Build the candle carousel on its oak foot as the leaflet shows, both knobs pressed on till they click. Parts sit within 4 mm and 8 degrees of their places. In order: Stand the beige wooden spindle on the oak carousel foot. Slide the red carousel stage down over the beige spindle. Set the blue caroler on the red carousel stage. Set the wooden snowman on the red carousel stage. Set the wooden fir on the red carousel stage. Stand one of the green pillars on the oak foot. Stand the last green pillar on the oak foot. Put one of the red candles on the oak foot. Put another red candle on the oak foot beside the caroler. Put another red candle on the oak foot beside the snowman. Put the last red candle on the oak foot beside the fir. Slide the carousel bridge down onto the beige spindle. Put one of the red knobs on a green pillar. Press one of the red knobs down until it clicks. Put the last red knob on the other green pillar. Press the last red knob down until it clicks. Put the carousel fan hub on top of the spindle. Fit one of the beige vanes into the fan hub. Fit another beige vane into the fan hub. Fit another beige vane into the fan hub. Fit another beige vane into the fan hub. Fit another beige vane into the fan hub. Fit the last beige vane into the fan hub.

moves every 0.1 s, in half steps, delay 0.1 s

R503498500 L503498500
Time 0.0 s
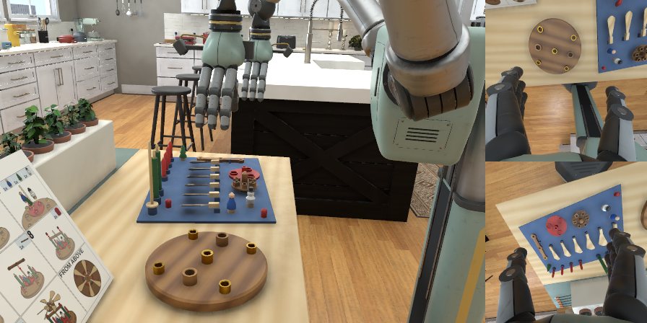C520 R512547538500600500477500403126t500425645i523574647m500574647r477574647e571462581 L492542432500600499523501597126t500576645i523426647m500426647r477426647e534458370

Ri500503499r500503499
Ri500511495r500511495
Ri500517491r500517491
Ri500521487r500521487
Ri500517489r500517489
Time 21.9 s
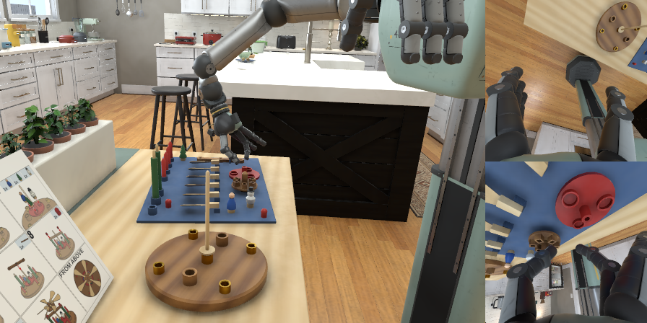C520 R501601542544584470563495578029t500476644i523603629m500523647r477603629e525491574 L538505358501600499473501596126t500576645i523426647m500426647r477426647e609426333

R510518553498480496500
R505512526498488499500
R502508507
hold
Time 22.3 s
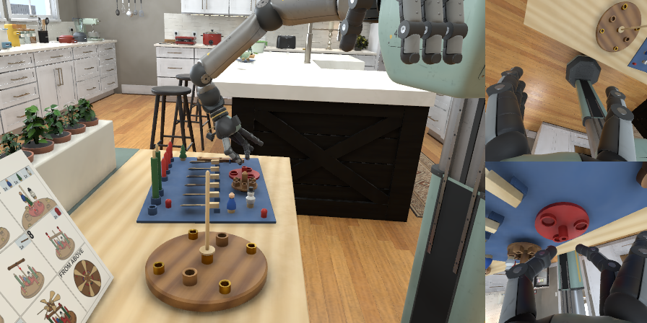C520 R502606554551582475550495586029t500476644i523603629m500523647r477603629e520494569 L538505358501600499473501596126t500576645i523426647m500426647r477426647e609426333

R503500500
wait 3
R502498497
R502498494
hold
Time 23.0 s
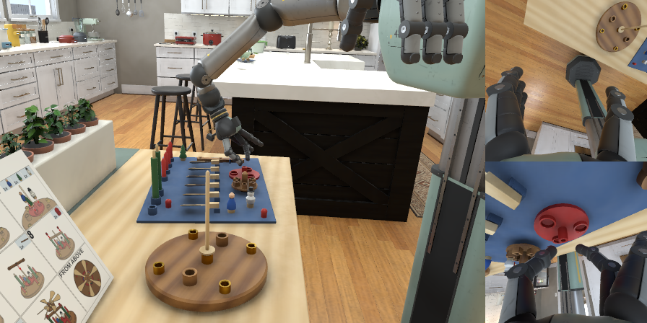C520 R502606554551583475550495586029t500476644i523603629m500523647r477603629e520494568 L538505358501600499473501596126t500576645i523426647m500426647r477426647e609426333

hold
hold
R505508496
R506520492502502501500
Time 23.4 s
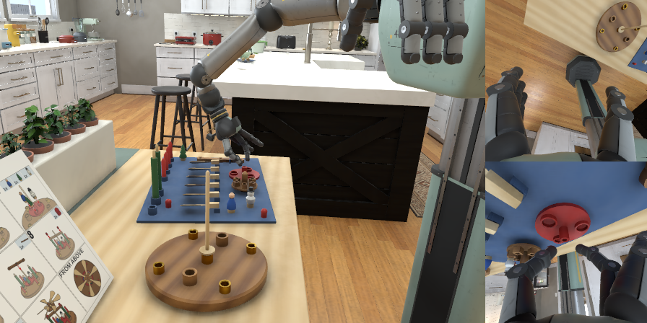C520 R502606553551583475550495586029t500476644i523603629m500523647r477603629e520494568 L538505358501600499473501596126t500576645i523426647m500426647r477426647e609426333

R506524492
R505522496e498524493
R501512498e496522495
R502504501e498512496
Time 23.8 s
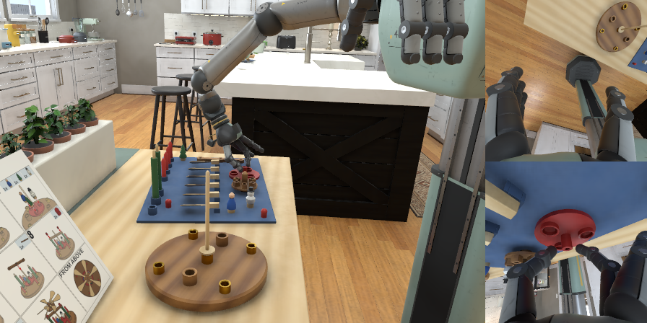C520 R503612552550583475551495586029t500476644i523603629m500523647r477603629e520497568 L538505358501600499473501596126t500576645i523426647m500426647r477426647e609426333

Re497508498
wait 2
Rt500501500m500498500
Rm500496499
Rt500507498i500498502m500488496r500498502
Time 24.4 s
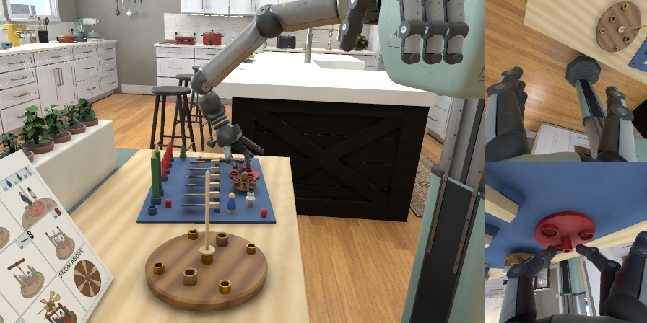C520 R503612552550583475551495586029t500476644i523603629m500523647r477603629e520499568 L538505358501600499473501596126t500576645i523426647m500426647r477426647e609426333

Rt500499500i500499500m500499500r500499500
Rt500505499i500499501m500494499r500499501
Rt500498501i500502498m500505502r500502498
Rt500499501
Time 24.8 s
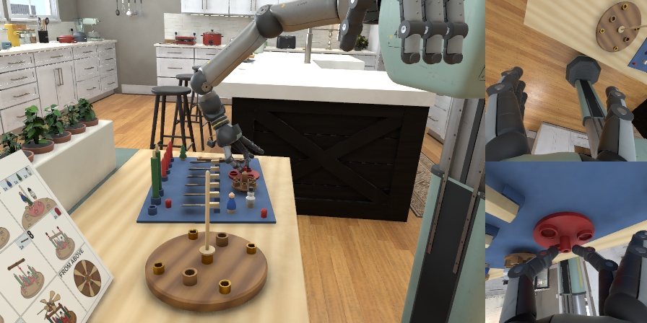C520 R503612552550583475551495586021t500479644i523601631m500517645r477601631e520499568 L538505358501600499473501596126t500576645i523426647m500426647r477426647e609426333

hold
hold
R503500500
R501502498t500501500i500502498m500499500r500502498
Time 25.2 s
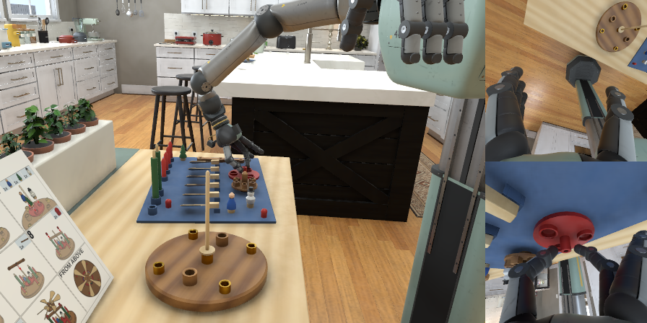C520 R503612552550583475551495586025t500478645i523601631m500521646r477601631e520499568 L538505358501600499473501596126t500576645i523426647m500426647r477426647e609426333

Rt500504500m500495500
hold
R503498500t500504500m500495500
Rt500504500m500495500
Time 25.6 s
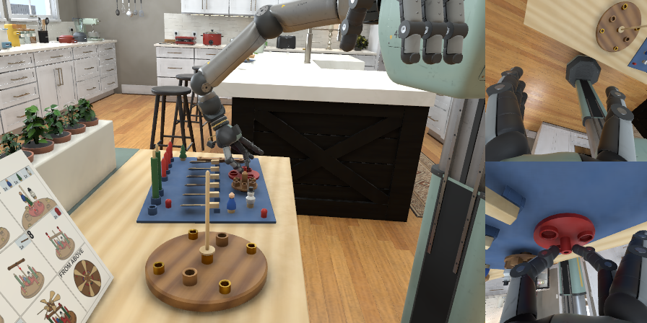C520 R502613552550583475551495586018t500481645i523600631m500517646r477600631e520499567 L538505358501600499473501596126t500576645i523426647m500426647r477426647e609426333

Rt500504500
Rt500501500m500499500
Rt500510496i500501499m500483493r500501499
Rt500520490i500498502m500469482r500498502
Rt500524488i500494505m500464478r500494505
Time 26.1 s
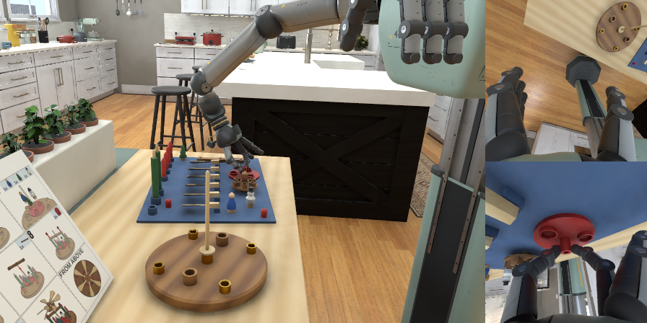C520 R503613552550583475551495586014t500483645i523600631m500514647r477600631e520499567 L538505358501600499473501596126t500576645i523426647m500426647r477426647e609426333

Rt500522489i500493506m500468481r500493506
Ri500493505r500493505
Ri500494504r500494504
Ri500496503r500496503
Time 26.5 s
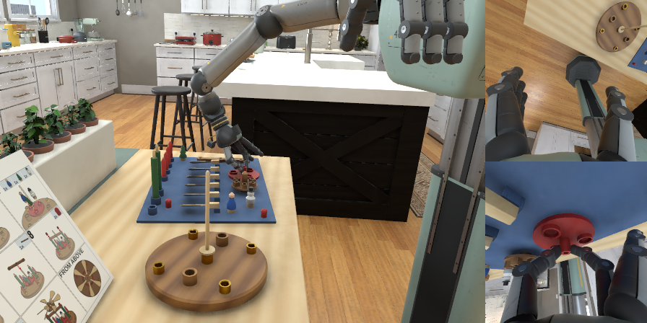C520 R503613552550583475551495586010t500485644i523593637m500513646r477593637e520499567 L538505358501600499473501596126t500576645i523426647m500426647r477426647e609426333

Rt500522490i500494503m500467481r500494503
R501494498
R501478498i500497501r500497501
R501456496i500495502r500495502
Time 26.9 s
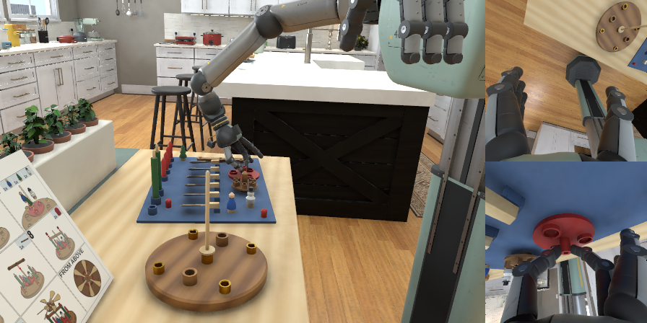C520 R503612552550583475551495586010t500485644i523586642m500513646r477586642e520499567 L538505358501600499473501596126t500576645i523426647m500426647r477426647e609426333

R498430483500506500500t500521490i500494503m500468481r500494503
R491412463500514500500t500520490i500493503m500468482r500493503
R485414438500524500500m500469482
R479426419500530500500t500520491m500469483
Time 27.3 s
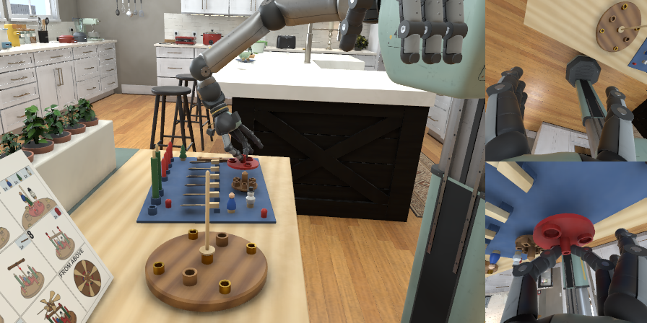C520 R501599548548583473555495583010t500485644i523580644m500513646r477580644e524492573 L538505358501600499473501596126t500576645i523426647m500426647r477426647e609426333

R473440404498532499500
R471454397500534497500
R470460391498534499500
R471462390500534500500e490492493
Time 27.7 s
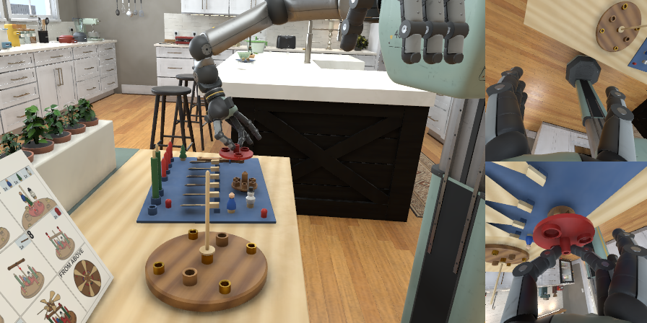C520 R495586528541583462573494568010t500485644i523578645m500513646r477578645e527489576 L538505358501600499473501596126t500576645i523426647m500426647r477426647e609426333

R471464393500534500500
R471464390499534502500
R473466391497534500500t500519491m500470483
R471464393497534500500
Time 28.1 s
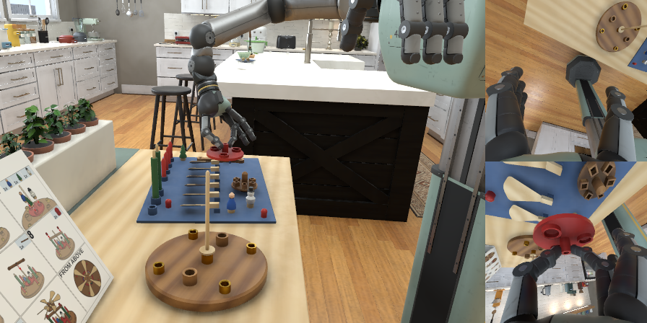C520 R488578504530583454588494547010t500485644i523578645m500513646r477578645e525488574 L538505358501600499473501596126t500576645i523426647m500426647r477426647e609426333

R470466394500534500500m500470484
R470464391500534500500
R471464390499534502500
R473464391499534502500e463500456
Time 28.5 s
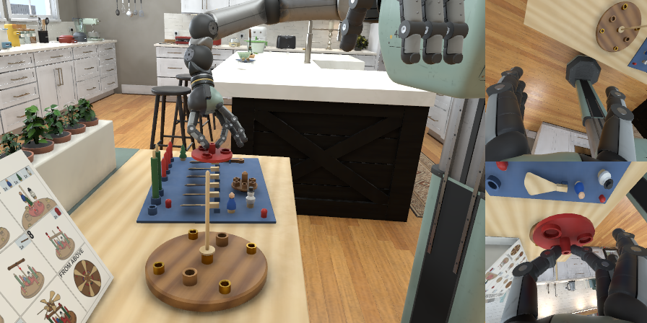C520 R481571481518583448597494524010t500485644i523578645m500513646r477578645e520489569 L538505358501600499473501596126t500576645i523426647m500426647r477426647e609426333

R471464393500534500500e460498447
R471464393498534499500e459500441
R471466393497534500500
R471464393499534502500
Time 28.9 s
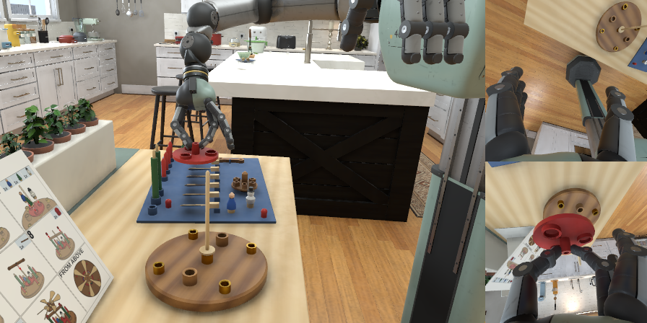C520 R474564457505583445600494499010t500485644i523578645m500513646r477578645e512489558 L538505358501600499473501596126t500576645i523426647m500426647r477426647e609426333

R473464397500532500500
R477468405500530500500
R481474425499524502500
R487480445499518502500
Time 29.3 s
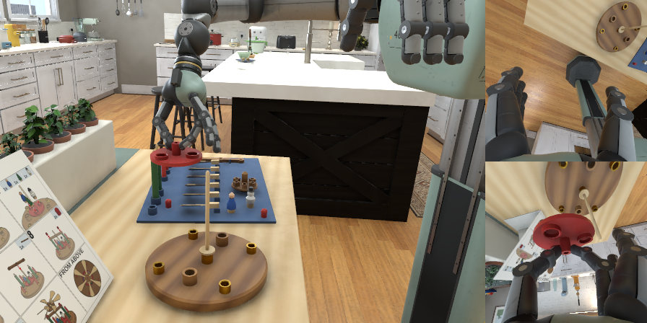C520 R467557434491583445597494475010t500485644i523578645m500513646r477578645e503489541 L538505358501600499473501596126t500576645i523426647m500426647r477426647e609426333

R493492472500510500500
R499500492
hold
R502500504499500502500
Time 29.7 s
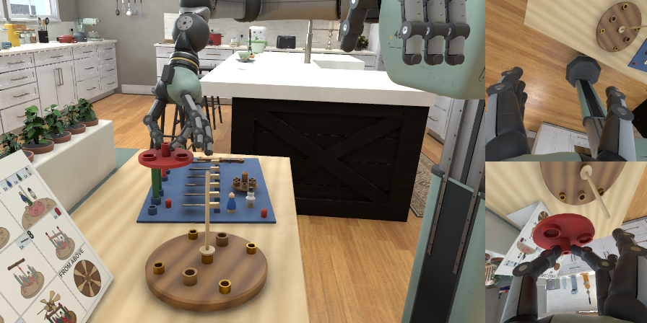C520 R465555426487583446594494467010t500485644i523578645m500513646r477578645e501489534 L538505358501600500473501596126t500576645i523426647m500426647r477426647e609426333

hold
R502498501
hold
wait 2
R502498504
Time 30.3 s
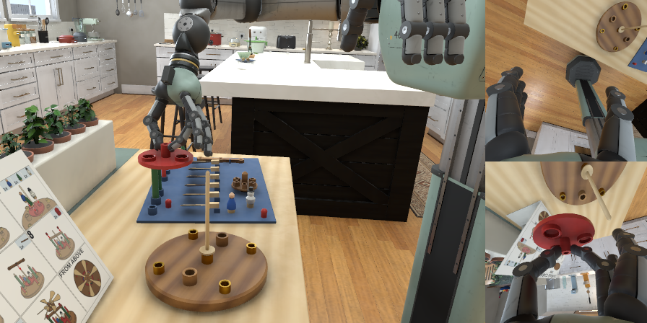C520 R465555426486583446594494467010t500485644i523578645m500513646r477578645e501489534 L538505358501600500473501596126t500576645i523426647m500426647r477426647e609426333

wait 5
Rt500518492
hold
hold
R522498497
R545498494e500496503
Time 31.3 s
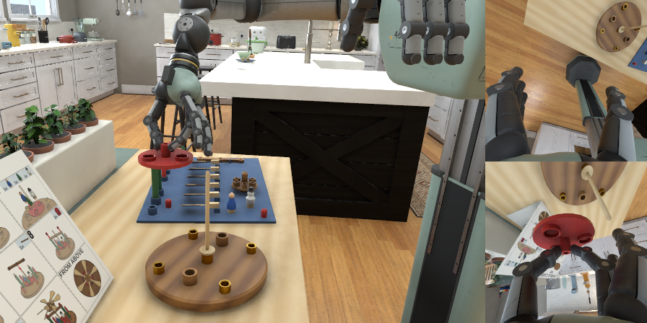C520 R465555426486583446594494467010t500485644i523578645m500513646r477578645e501489535 L538505358501600500473501596126t500576645i523426647m500426647r477426647e609426333

R564498489500498500500
R574498486
R567502488498496499500
R549504492
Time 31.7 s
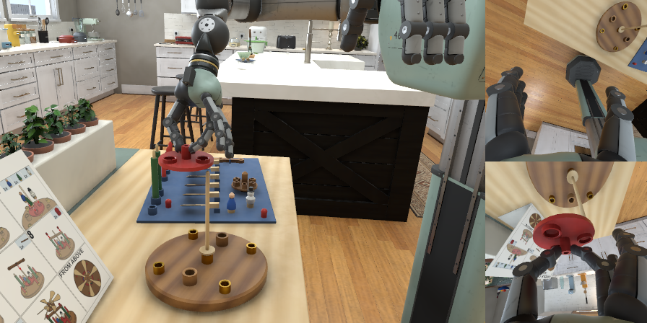C520 R475555424486583446594494467010t500485644i523578645m500513646r477578645e501489535 L538505358501600500473501596126t500576645i523426647m500426647r477426647e609426334

R534506496
R522508497
R513506500
hold
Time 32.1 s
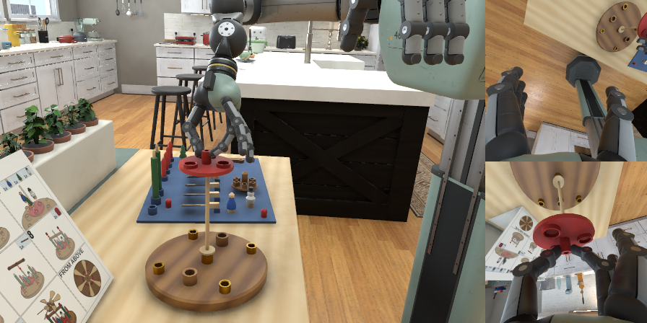C520 R484557422487583445595494469010t500485644i523578645m500513646r477578645e502491535 L538505358501600500473501596126t500576645i523426647m500426647r477426647e609426334

hold
hold
hold
R500502503500498500500
R501508506498498499500
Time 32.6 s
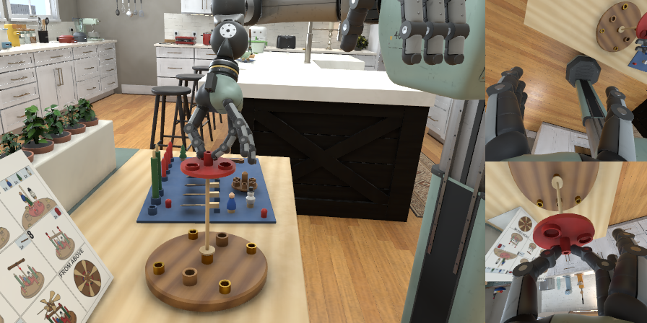C520 R485557422488583445595494469010t500485644i523578645m500513646r477578645e502491535 L538505358501600500473501596126t500576645i523426647m500426647r477426647e609426334

R501510506
R502510504
R502508501
R502508501
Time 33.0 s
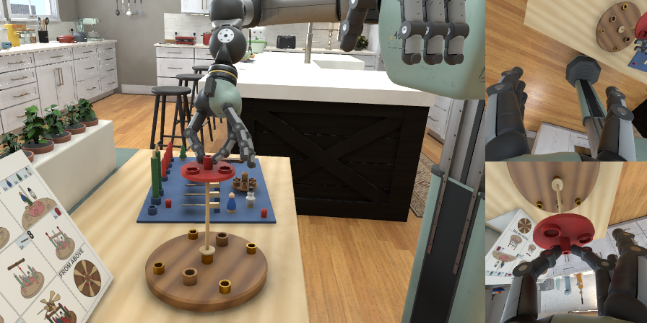C520 R485560423489582444595493470010t500485644i523578645m500513646r477578645e502492536 L538505358501600500473501596126t500576645i523426647m500426647r477426647e609426334

hold
hold
hold
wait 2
R502516501
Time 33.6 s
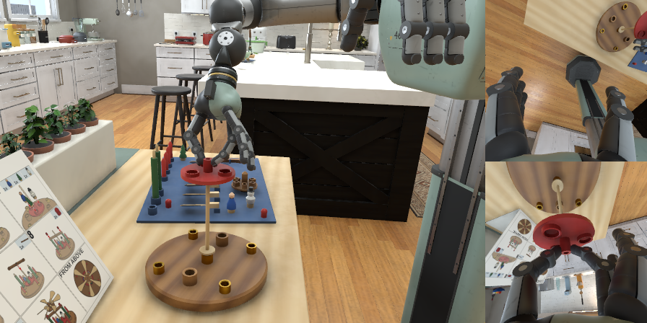C520 R485561423489582444595493470010t500485644i523578645m500513646r477578645e502493536 L538505358501600500473501596126t500576645i523426647m500426647r477426647e609426334

R502536501
R504554501
R502562501
R502566501e503528492
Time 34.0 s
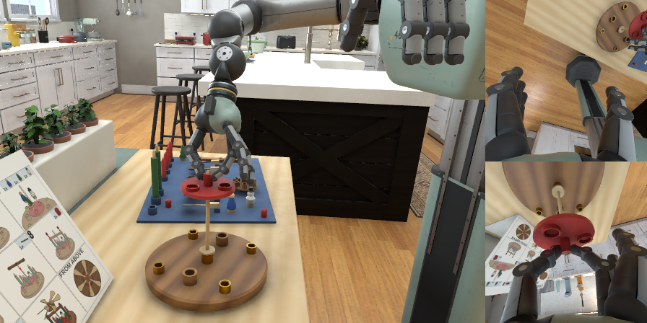C520 R485570423489582444595493470010t500485644i523578645m500513646r477578645e502497536 L538505358501600500473501596126t500576645i523426647m500426647r477426647e609426334

R502566501
R503566502
R503566502
R502564501
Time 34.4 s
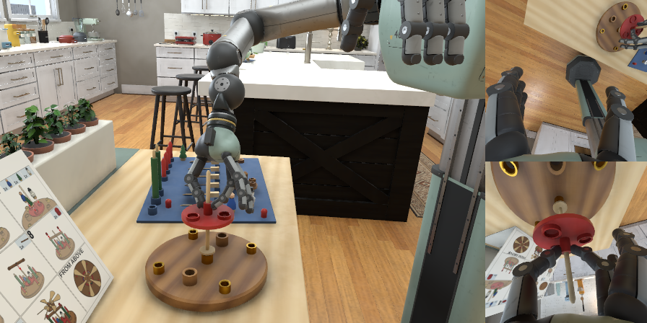C520 R485585423489582445595493470010t500485644i523578645m500513646r477578645e503504534 L538505358501600500473501596126t500576645i523426647m500426647r477426647e609426333

R503564502
R503554502
R503544502
R502530501
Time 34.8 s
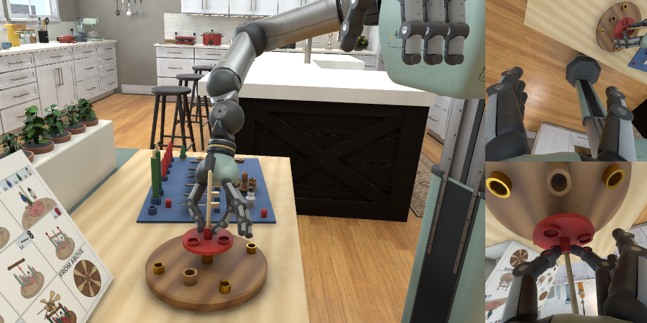C520 R485598423489582444595493470010t500485644i523578645m500513646r477578645e505512533 L538505358501600500473501596126t500576645i523426647m500426647r477426647e609426333

R502516501t500514495m500477489
R502506501t500505498m500492497
Rt500499500m500501500
hold
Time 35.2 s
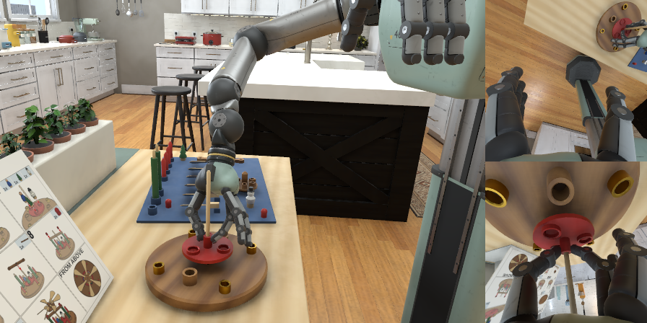C520 R485602422489582444595493470011t500484644i523578645m500513646r477578645e506514532 L538505358501600500473501596126t500576645i523426647m500426647r477426647e609426333

Rt500499500
Rt500499500m500500499
Rt500497500i500502499m500503500r500502499
Rt500496500m500504500
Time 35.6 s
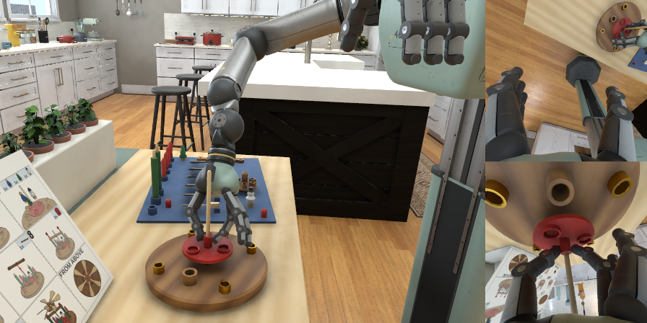C520 R485602423489582444595493470015t500482644i523578645m500515646r477578645e506514532 L538505358501600500473501596126t500576645i523426647m500426647r477426647e609426333

hold
Ri500510495m500503500r500510495
Ri500513493r500513493
Ri500517490r500517490
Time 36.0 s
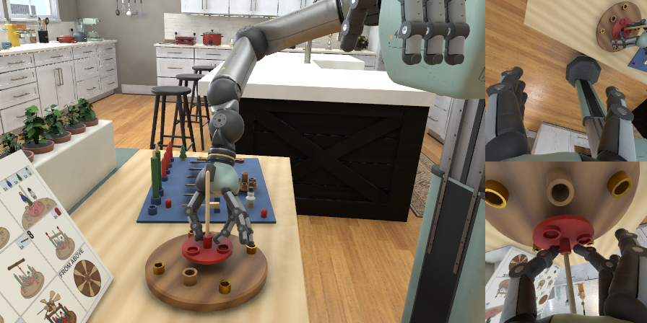C520 R485602423489582444595493470023t500479644i523584642m500519646r477584642e506514532 L538505358501600500473501596126t500576645i523426647m500426647r477426647e609426333

Ri500514490r500514490
Ri500510493r500510493
Ri500506495r500506495
R502494504t500497500m500502500
